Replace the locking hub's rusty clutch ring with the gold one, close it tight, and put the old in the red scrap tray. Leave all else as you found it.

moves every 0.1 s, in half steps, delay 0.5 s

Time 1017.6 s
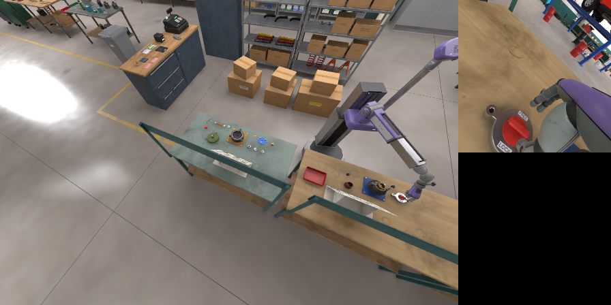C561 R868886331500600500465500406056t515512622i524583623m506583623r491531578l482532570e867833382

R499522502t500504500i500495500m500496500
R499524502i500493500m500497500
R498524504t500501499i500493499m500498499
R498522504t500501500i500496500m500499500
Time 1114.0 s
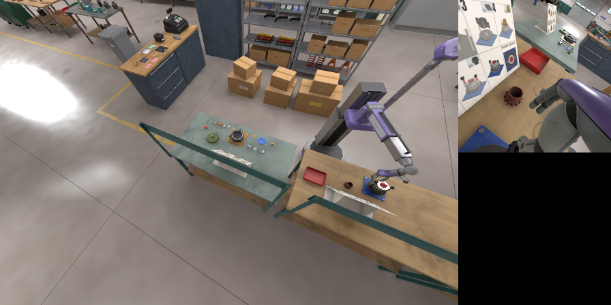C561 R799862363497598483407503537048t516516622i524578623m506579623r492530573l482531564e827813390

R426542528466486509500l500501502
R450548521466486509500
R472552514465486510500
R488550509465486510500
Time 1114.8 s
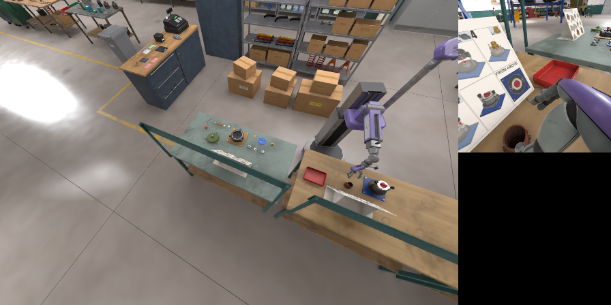C561 R763877374496575434401504511065t515507622i524587623m506588623r491531578l482532570e799834429

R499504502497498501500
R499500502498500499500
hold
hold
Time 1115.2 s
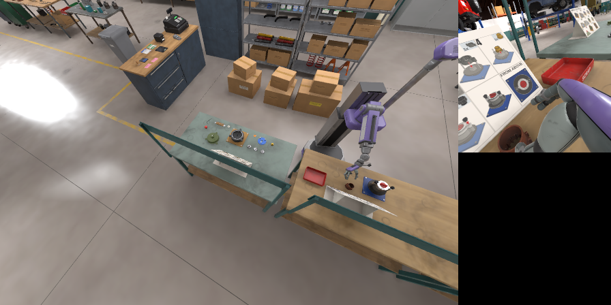C561 R762884374498559420400500502065t515507622i524587623m506588623r491531578l482532570e797849439

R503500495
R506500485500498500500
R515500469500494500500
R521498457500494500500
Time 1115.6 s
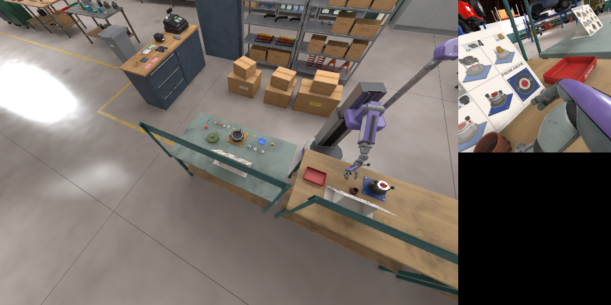C561 R762885374499557418400500501065t515507622i524587623m506588623r491531578l482532570e797851440

R524498452500494500500
R523498453500494500500
R519500465500494500500
R511500479
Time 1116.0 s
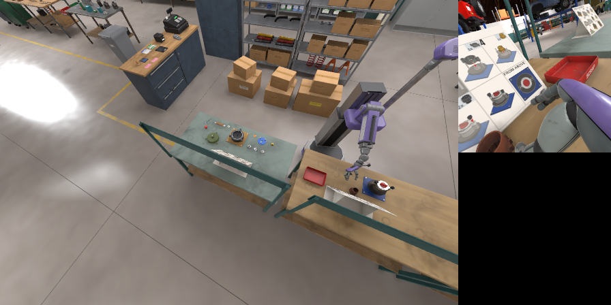C561 R763886372500557418400500500065t515507622i524587623m506588623r491531578l482532570e797852439

R504498493
R501498498
hold
hold
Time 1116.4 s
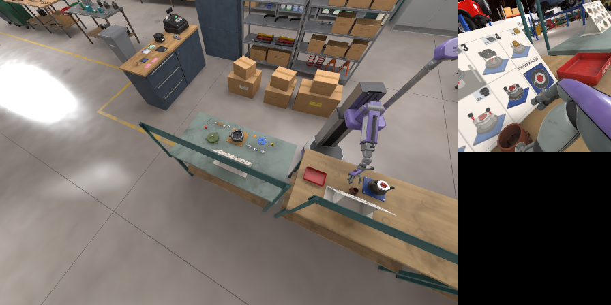C561 R768886362503558418400500496065t515507622i524587623m506588623r491531578l482532570e800852431

R498502499
R499508493
R500518484
R499526477
R500530470
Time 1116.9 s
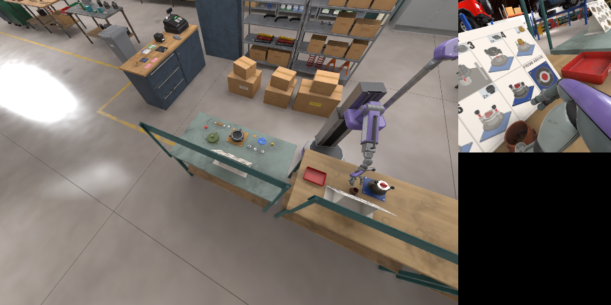C561 R769886360504557418400500495065t515507622i524587623m506588623r491531578l482532570e800852428

R501532469
R502532471
R500530475t500501500m500498500
R501520482t500505500i500497500m500495500
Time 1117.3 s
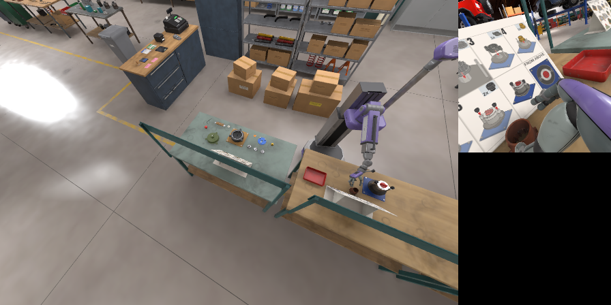C561 R769889358504557418400500495065t515507622i524587623m506588623r491531578l482532570e800854426

R500512488t500508500i500493500m500492500
R500504496t500511500i500490500m500490500
Rt500509500i500490500m500489500
Rt500495500i500498500m500498500
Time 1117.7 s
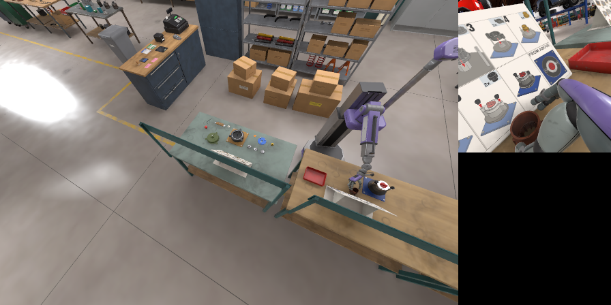C561 R770895352504557418400500495065t515507622i524587623m506588623r491531578l482532570e800860420

Rt500501500m500497499
Rt501515497i499495499m500492497r501499497l501500498
Rt502527494i499488499m500485496r501499496l502499496
Rt502528493i499487499m500484496r500499496
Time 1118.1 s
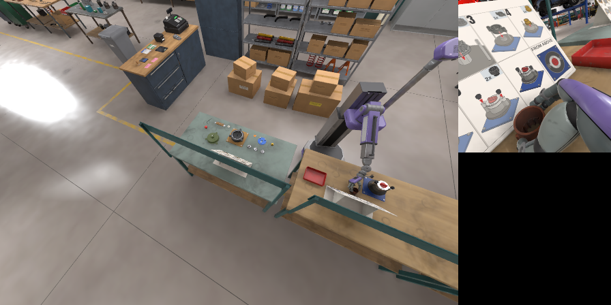C561 R770898349504557418400500495050t515514622i524579623m506579623r491531578l482532570e800863416

Rt502529492i498484498m500480495r500499496l502500496
Rt502530492r500499496l501500496
Rr500499496l501499496
Rr500499496l501499496
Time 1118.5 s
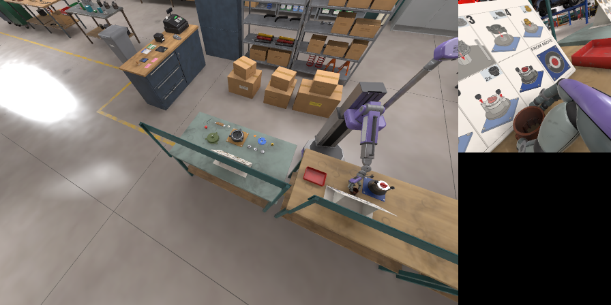C561 R770898349504557418400500495049t515514622i524578623m506578623r491531577l482532569e800863416

Rt503531491i499485498r500499496l501500496
R499486502
R499468502r500499496l500500498
R499440502
R493420505500498500500r500500496l500500499
R474422513
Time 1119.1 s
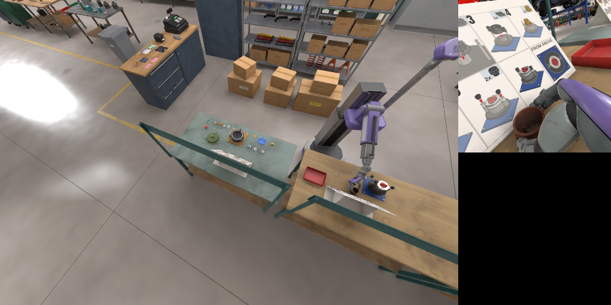C561 R770898349504558418400500495047t515514622i523576623m506577623r492529570l484530561e800863416

R452440522
R426464531498498499500
R406482538
R395494543
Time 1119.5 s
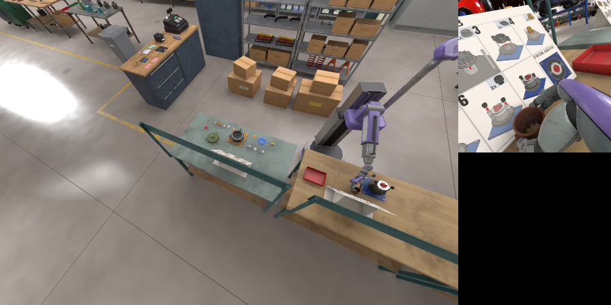C561 R770890349505558418400500494047t515514622i524576623m506577623r492528567l484530558e800858417

R395496543499500502500
R392496544499498502500
R392496544
R394496545
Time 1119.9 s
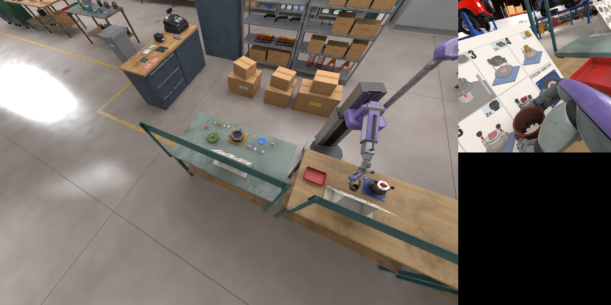C561 R758880353506558419400500493047t515514622i524576623m506577623r492528566l483531557e792848421

R394496545500500500500
R395496543
R395496543
R394496545500498500500
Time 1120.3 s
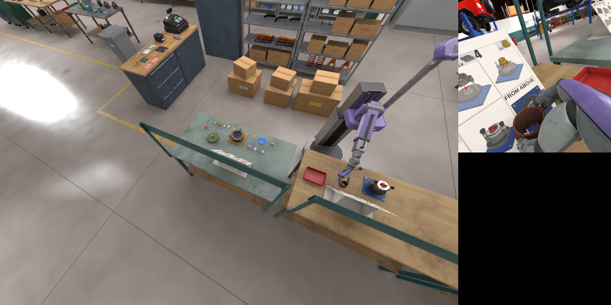C561 R739880360507557418400500492047t515514622i524576623m506577623r492528566l483531557e774848428

R396496544
R400496541
R409496537499500502500
R432496529
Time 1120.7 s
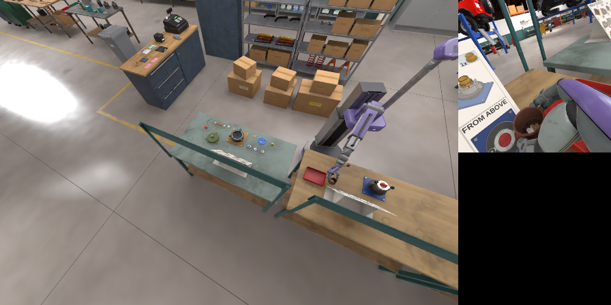C561 R716880369508557418400500491047t515514622i524576623m506577623r492528565l483531557e754848434

R458496518
R483496511
hold
hold
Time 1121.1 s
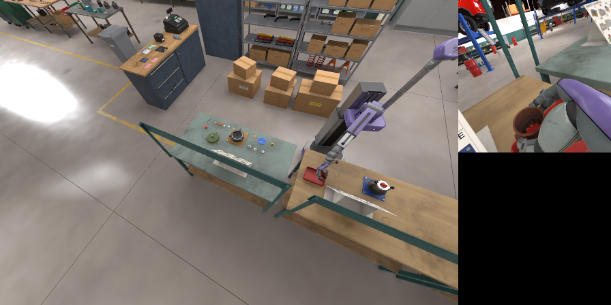C561 R692880378509557419401501490047t515514622i524576623m506577623r492528565l483531557e735848440

hold
hold
hold
R502496501
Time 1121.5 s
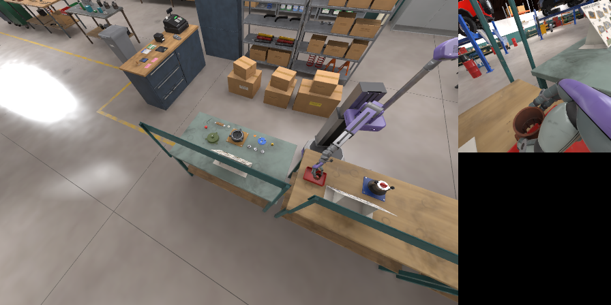C561 R684880381509557418401500490047t515514622i524576623m506577623r492528565l483531557e725848443

R504496500t505531491m499481494r500501498
hold
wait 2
R501500503
R501502503
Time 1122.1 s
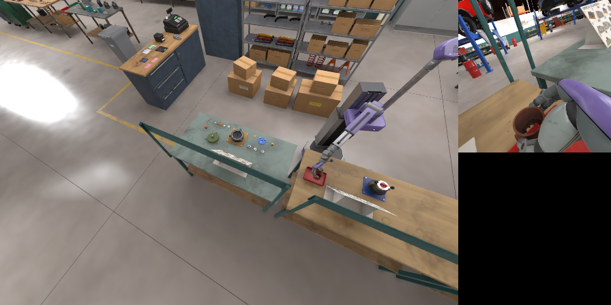C561 R684880381508557418401500490047t515514622i524576623m506577623r492528565l483531557e726848443

R500506504
R499510506
R501520507t502531491r499500498
R502530505
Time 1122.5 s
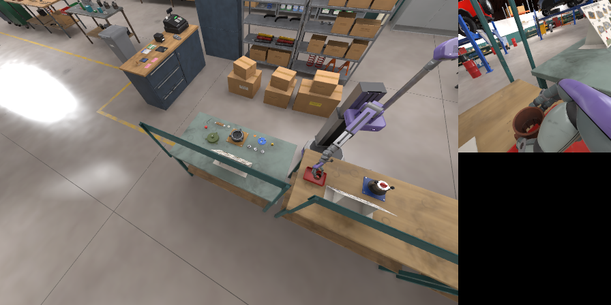C561 R684880381508557418401500490047t516514622i524576623m506576623r492529565l483531557e726848443

R501542503
R501550503
R501548503
R501540503
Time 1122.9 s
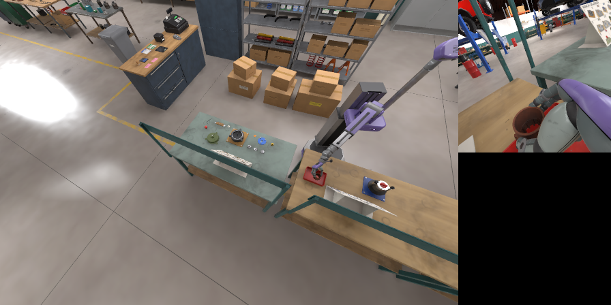C561 R684882382508557418401500490047t516514622i524576623m506576623r492529565l483531557e726850444

R501524503
R501514503t502524494i499489498m500486496
Rt500508499i500496500m500495499r500500499
R502502501t500499500i500501500m500501500r501500500l501500500
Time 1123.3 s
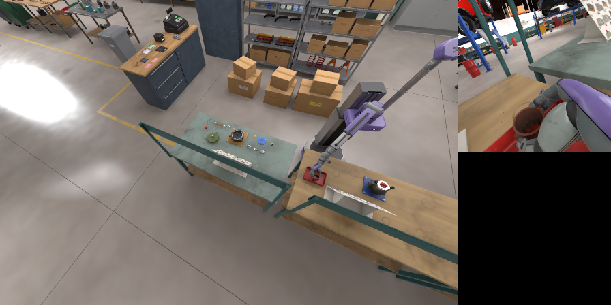C561 R684892382508557418401500490047t515514622i524576623m506576623r492529565l483531557e726858444

Rr499500500l500500499
R502500501t500499500i500501500m500501500r499500500l499500500
Rl500500501
Rt500497500i500502500m500502500l500500501
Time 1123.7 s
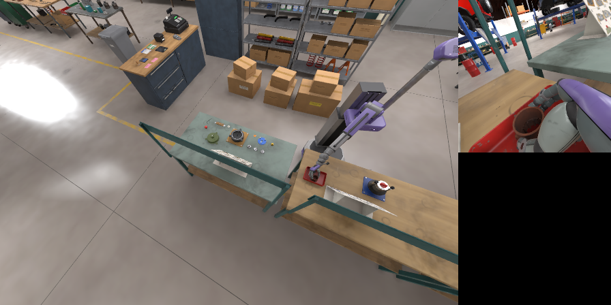C561 R684897382508557418401500490047t516514622i524576623m506576623r492529565l483531557e725863444

Rt499495500i499507500m500507500r500500503l500500502
Rm500508500r500501505l500501505
Rt499500500i500504500m500505500r500501505l500501510
Rm500501500r500501504l500501506
R499490502r500501503l501500506
R501480503t500499500i500502500m500501500r500501503l500500505
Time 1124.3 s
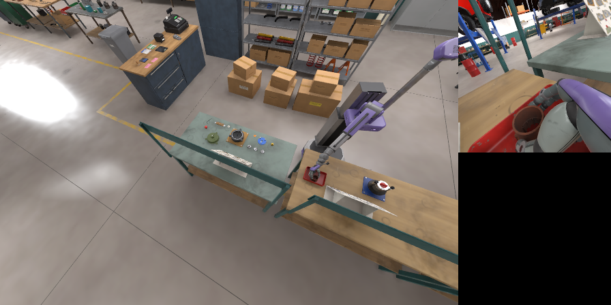C561 R684898382508557418401500490054t516510623i524580623m506580623r491528565l482531557e725864444

R501464503t500496499i500505499m500505499r500501503
R501450507t500492500i500508499m500508500r500501503l500501503
R499436522t500490500i500510498m500510500r500501503l500501502
R497424539t500489500i500510498m500511500l500501502
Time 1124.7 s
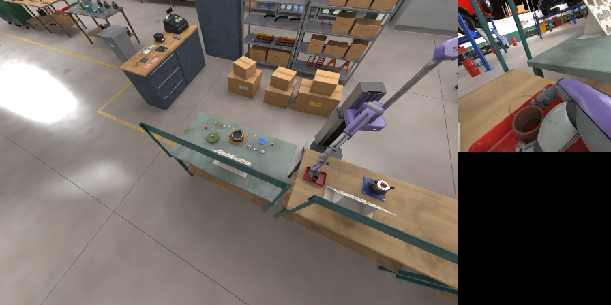C561 R684897382508557418401500490061t515509623i524585623m506586623r491530572l482531564e725864444

R495420554i500507498
R494422561
R496438550
R498460533
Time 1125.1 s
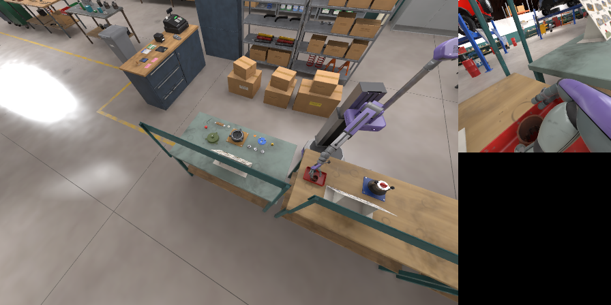C561 R684891383508557418401500490070t515505622i524590623m506590623r492531576l482531568e726858444

R500482513
R500494504
hold
hold
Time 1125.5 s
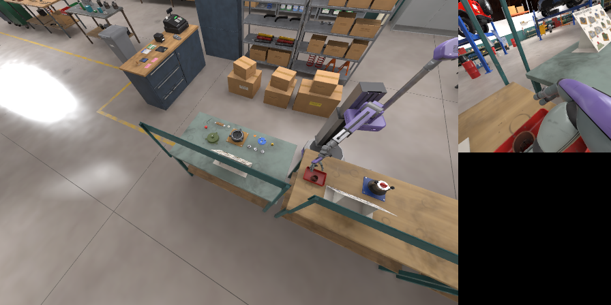C561 R683874394508557418401500490091t515495622i524600620m506601623r492532578l482532570e726845454

hold
hold
hold
hold
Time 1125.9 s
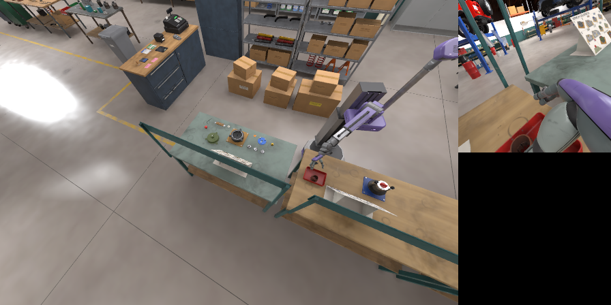C561 R682870397508557418401500490091t515494622i524600620m506601623r492532578l482532570e726840458

hold
hold
hold
hold
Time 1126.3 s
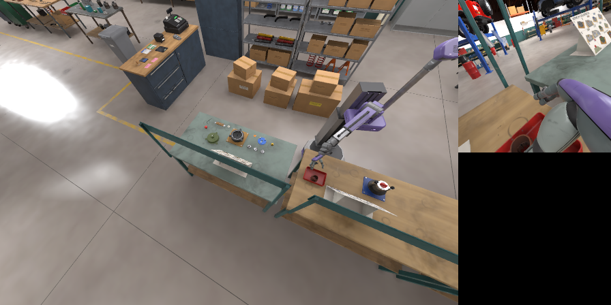C561 R682870397508557418401500490091t515494622i524600620m506601623r492532578l482532570e726840458

hold
hold
hold
hold
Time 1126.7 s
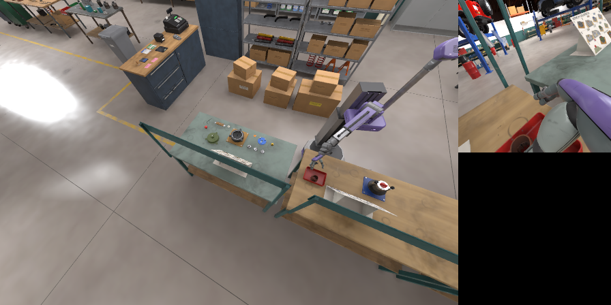C561 R682870397508557418401500490091t515494622i524600620m506601623r492532578l482532570e726840458

done
